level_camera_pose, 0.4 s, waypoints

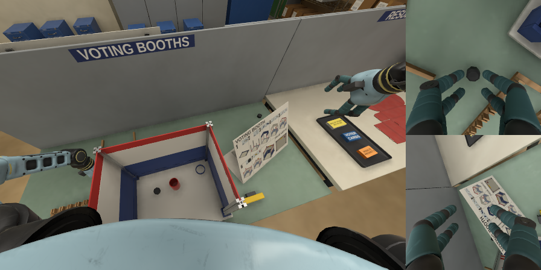R 425 299 336, 11 85 52, -6 52 -85, 56, tips 19 -37 131, 19 36 131, -19 36 131, -19 -36 131. L -522 720 227, 0 100 -1, 73 -1 -69, 30, tips 19 23 131, 19 -23 131, -19 -23 131, -19 23 131. Base. Camera 778, 0 83 56, 100 0 0
R606575334511585552494552415056t500500500i500500500m500500500r500500500 L369680307500600499573499431030t500500500i500500500m500500500r500500500 B500500500

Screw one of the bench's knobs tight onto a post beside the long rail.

R606575334511585552494552415057t500499500r500499500 L369684307500600500588500453030
